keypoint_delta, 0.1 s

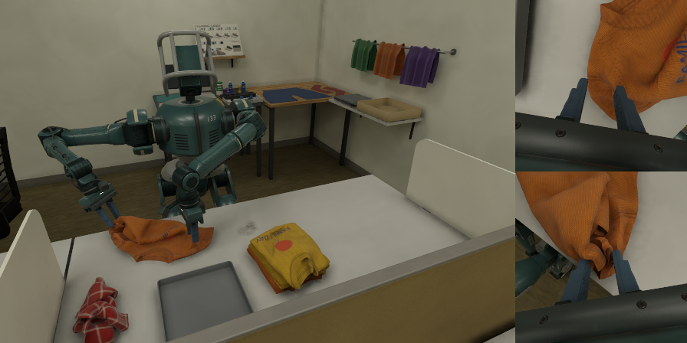R -500 644 880, 40 91 -13, -32 1 -95, 30. L -211 642 800, 0 100 1, -50 -1 87, 35. Base. Camera 706, 0 46 89, 100 0 0

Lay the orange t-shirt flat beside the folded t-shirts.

R495491502501500500501500500 L500500500 B500500500
